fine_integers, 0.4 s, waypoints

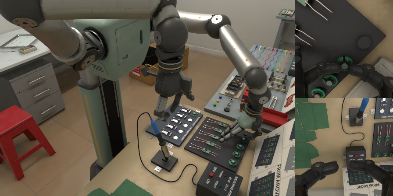R 467 -265 311, 1 0 -100, 1 100 0, 16, tips 0 -18 129, 23 99 133, 0 16 131, -23 99 133. L 645 73 13, -4 -2 -100, 85 52 -5, 9, tips 0 15 129, 23 -83 144, 0 -11 130, -23 -100 132. Base. Camera 698 -694 711, -48 67 -57, 83 56 -4
46706,-26478,31122,144,31321,44,1584,0,-1762,12878,2303,9855,13272,0,1591,13076,-2303,9855,13273,64533,7335,1250,-15314,-27151,646,884,0,1510,12864,2303,-8257,14393,0,-1144,13017,-2303,-9977,13180,0,0,0

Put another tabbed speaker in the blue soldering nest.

46709,-26462,31127,143,31325,26,1582,0,-1790,12840,2303,10306,12834,0,1552,13095,-2303,10306,12834,64514,7330,1508,-15314,-27150,641,508,0,1353,12813,2303,-8605,14147,0,-946,12996,-2303,-10205,12980,9,2,0
